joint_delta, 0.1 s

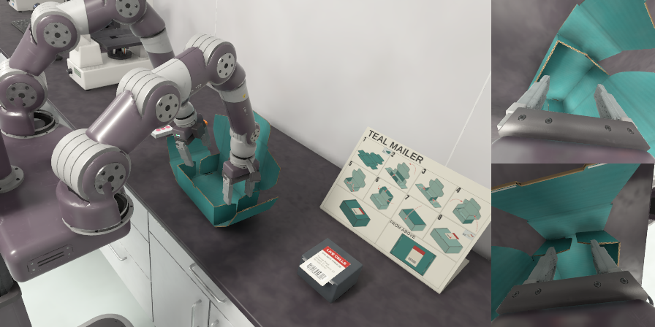R joints -9 55 7 91 0 25 -74, 496 -123 89, 1 0 -100, -99 11 -1, 65. L joints -16 36 21 103 2 2 -58, 482 65 142, 30 -9 -95, 91 32 26, 86. Torso joints 786. Base. Camera -147 -770 838, 59 58 -57, 75 -66 10

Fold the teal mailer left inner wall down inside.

R500504515492503492499501 L548474513539484410593485 B500500500
